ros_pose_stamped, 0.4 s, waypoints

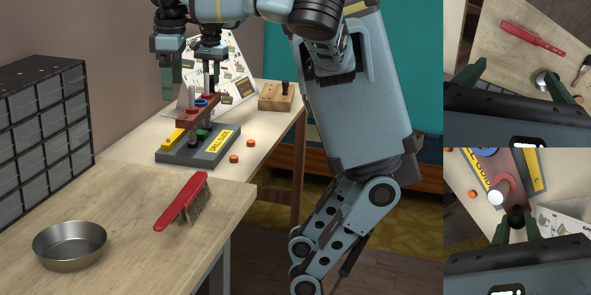R 407 -276 207, -1 0 -100, 93 -36 -1, 27. L 408 438 405, 0 0 -100, 0 100 0, 110. Base. Camera 181 1633 786, 9 -91 -40, -100 -10 0
right_pose: {position: {x: 0.4069, y: -0.2762, z: 0.2067}, orientation: {x: -0.824, y: -0.567, z: 0.005, w: 0.001}}
right_gripper: {position: 0.0268}
left_pose: {position: {x: 0.4081, y: 0.4378, z: 0.4047}, orientation: {x: -0.001, y: 1.000, z: -0.001, w: 0.000}}
left_gripper: {position: 0.1100}
base: {forward: 0.0000, left: 0.0000, turn_left: 0.000}

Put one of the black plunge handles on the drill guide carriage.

right_pose: {position: {x: 0.4070, y: -0.2765, z: 0.2044}, orientation: {x: -0.824, y: -0.566, z: 0.006, w: 0.002}}
right_gripper: {position: 0.0368}
left_pose: {position: {x: 0.4083, y: 0.4378, z: 0.4043}, orientation: {x: -0.001, y: 1.000, z: -0.001, w: 0.000}}
base: {forward: -0.0001, left: -0.0001, turn_left: 0.000}
